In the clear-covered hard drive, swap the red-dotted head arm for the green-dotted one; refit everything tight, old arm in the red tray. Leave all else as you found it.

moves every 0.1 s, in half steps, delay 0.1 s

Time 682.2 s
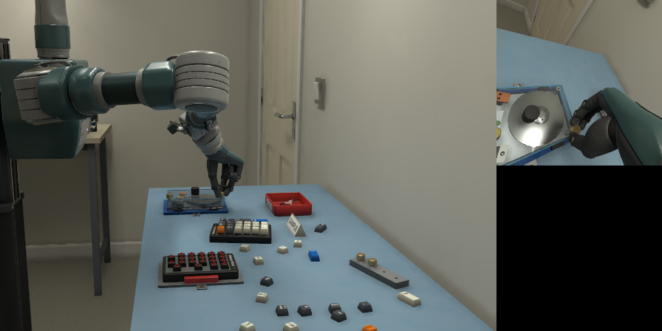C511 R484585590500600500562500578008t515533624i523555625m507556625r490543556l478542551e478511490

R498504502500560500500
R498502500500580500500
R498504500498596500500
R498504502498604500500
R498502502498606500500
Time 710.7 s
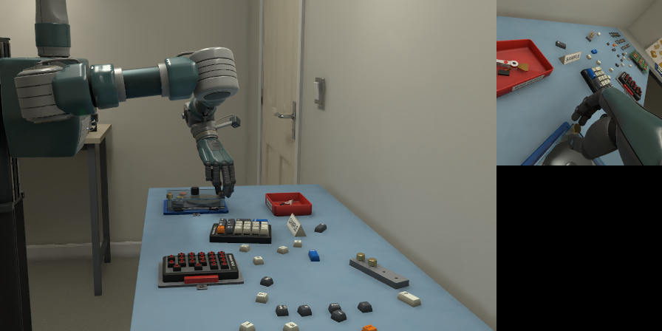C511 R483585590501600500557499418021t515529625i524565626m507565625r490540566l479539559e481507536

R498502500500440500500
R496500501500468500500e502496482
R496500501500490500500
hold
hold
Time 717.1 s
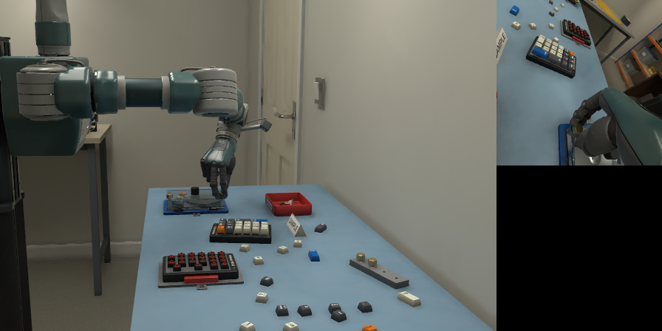C511 R484586590500600499463499407012t510533624i524555625m507566628r490543556l478541551e481518537

Rt504496500i500512500m499500498r500498506l500498505
Rt503498500i500505501r500499504
R498498500r500500503l500500502
R498494500t502500500m500499500r500500502l500501503
R498486500502498500500i500499500r500500502
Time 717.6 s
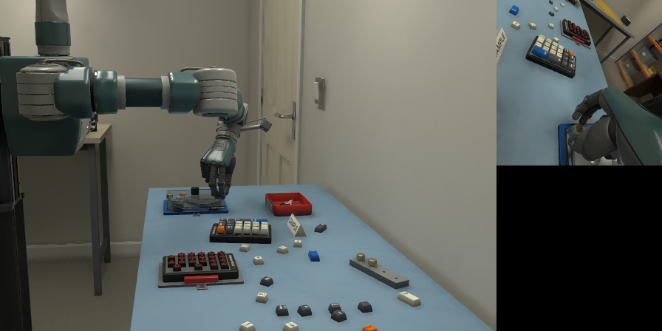C511 R484586590500600499463499407024t514528624i523567625m506567625r490540562l478539556e481518537

R498468498502488498500r500500502e498452498
R510458484500476498500r500500502l501500501e497424497
R532466454500464500500r500500502e495412474
R553482423500458502500r500500502e499432445
R567492406500454502500l500499501e504460425
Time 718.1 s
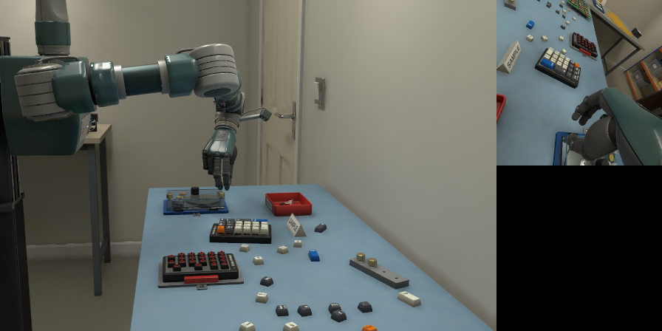C511 R487579585501600500479501402023t515528624i524566625m506566625r490540565l479540559e481504535

R570498400500452500500e503474411
R570500402500452500500
R569500404500452500500
R569500406498450500500
R569500406498450500500e484500401
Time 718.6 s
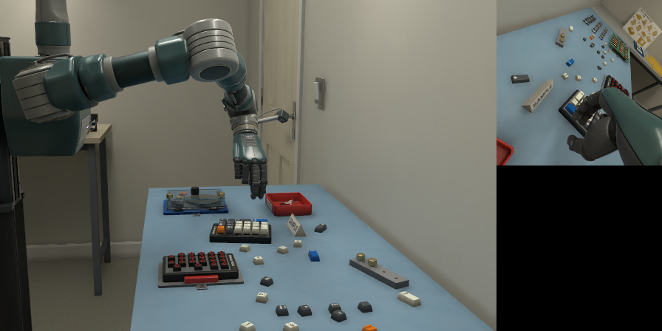C511 R507578559500600501523501403023t515528624i524566625m506566625r490540566l478539559e480496511

R569498406500452498500e476498399
R569500404500452498500e471500404
R571498405500452498500
R571500407500452500500e463524404
R571500407498452500500e460532410
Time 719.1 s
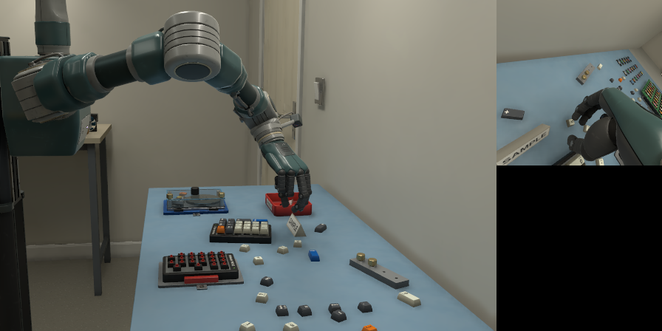C511 R527578533500600501564501423023t515528624i524566625m506566625r490540566l478539559e473495484

R571500405498452498500
R571498405500452498500
R571498405500452498500e463534441
R573498405500452498500e469538453
R568504410500452498500
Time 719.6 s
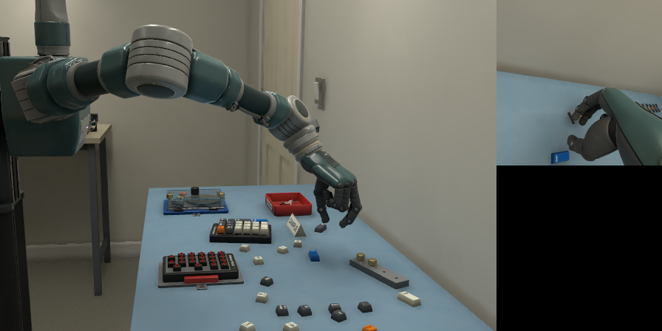C511 R547578506499600500591501459023t515528624i524566625m506566625r490540566l478539559e463503464

R556520428500454498500
R539532449500462498500
R519536476501474496500
R505532497501486496500
R497518503
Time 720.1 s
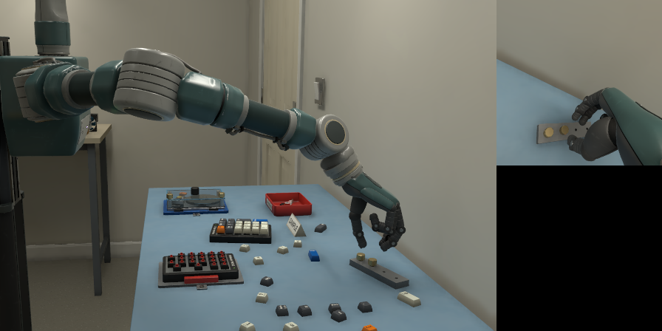C511 R560585489500600500600500495023t515528624i524566625m506566625r490540566l478539559e460511460

hold
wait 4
R497498503
R497496503
hold
hold
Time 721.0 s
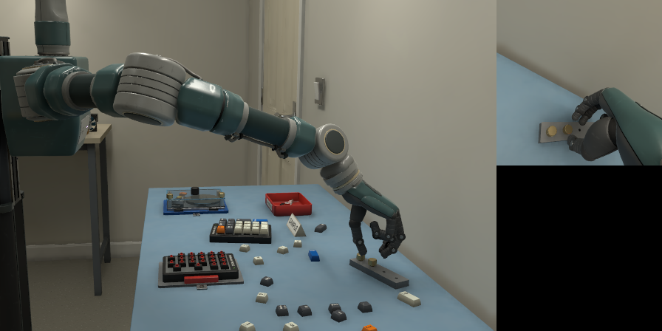C511 R560587489500600500600500497023t515528624i524566625m506566625r490540566l478539559e460512460

hold
R496514507
R496526509
R498526508500498502500
R497518503
